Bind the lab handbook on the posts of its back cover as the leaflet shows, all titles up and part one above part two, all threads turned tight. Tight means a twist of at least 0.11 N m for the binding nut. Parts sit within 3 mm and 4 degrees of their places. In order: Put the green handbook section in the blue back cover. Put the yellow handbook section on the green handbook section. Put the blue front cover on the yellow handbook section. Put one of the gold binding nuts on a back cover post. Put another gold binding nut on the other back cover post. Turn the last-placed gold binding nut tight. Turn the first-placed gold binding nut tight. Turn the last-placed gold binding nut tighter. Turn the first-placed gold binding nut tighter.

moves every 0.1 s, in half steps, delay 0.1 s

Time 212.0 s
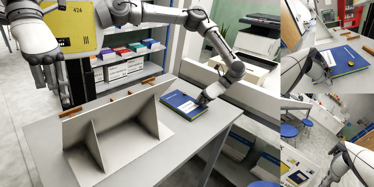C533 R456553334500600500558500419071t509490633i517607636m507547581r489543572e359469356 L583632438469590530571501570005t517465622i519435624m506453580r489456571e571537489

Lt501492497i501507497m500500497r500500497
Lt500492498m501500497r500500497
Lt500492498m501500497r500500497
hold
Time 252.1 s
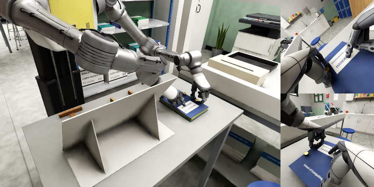C533 R550631438529585544581503441076t508487632i516611635m507547581r489543572e471544370 L582633440501600498439502579006t517466622i519433623m507453580r489456571e514596530

Ri496487502 L497500497500476497500t500501500i500504500
L499502498500544497500i500504501
Ri496488502 L500502497502594499500t501497499i500502499e573428543
L503500500500614500500t501492498i501504497m500500498r500500498
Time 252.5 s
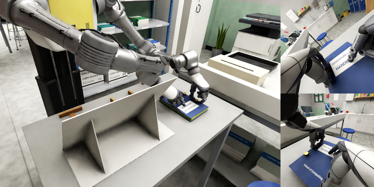C533 R550631438529585544581503441076t508487632i516611635m507547581r489543572e471544370 L582633440502600498455503589006t517467622i519435624m507453580r489456571e518592533

Ri496487502 L503502500500618503500t501488497i501507496m500500496r500500497e587410489
L503500500500618503500t501489497i501508496r500500497
Ri496486502 L502498496498618501500t500491498m500500497r500500497
L502498496498618501500t500491498m500500497r500500497
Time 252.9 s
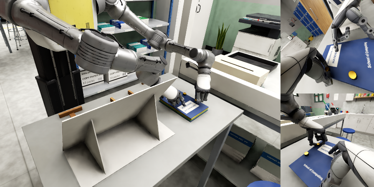C533 R550631438529585544581503441076t508487632i516611634m507547581r489543572e471544370 L582633440500600498536502593003t517463622i519435623m507453576r489456568e534576525

L499498496500618503500t500492498m500500497r500500497
L499500496503618503500t500492498m500500497r500500497
L499498496501606502500t500495499i501506498m500500499r500500499
L497498497501574502500t500499500i500501500m500500501r500500501
